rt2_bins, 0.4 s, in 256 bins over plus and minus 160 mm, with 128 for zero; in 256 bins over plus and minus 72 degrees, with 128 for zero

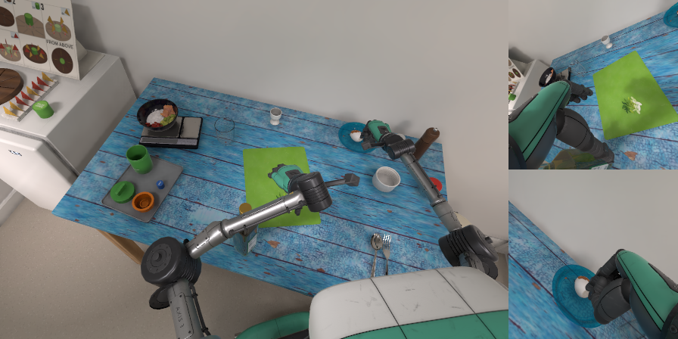R 703 -453 90, 38 -2 -93, 90 -22 37, 0, tips 21 44 80, 18 48 125, 6 44 74, -10 40 66, -22 38 60. L 466 -44 243, 0 0 -100, -100 0 0, 96, tips 15 12 123, 21 -106 124, 4 -106 125, -13 -107 122, -28 -104 102. Base. Camera 139 173 923, 52 -17 -84, -26 -96 3

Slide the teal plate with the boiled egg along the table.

0 132 122 87 128 128 128 255 128 128 128 128 128 128 128 128 128 128 128 128 128 128 128 128 128 128 128 128 128 0 128 128 128 128 128 128 128 128 128 128 128 128 128 128 128 128 128 128
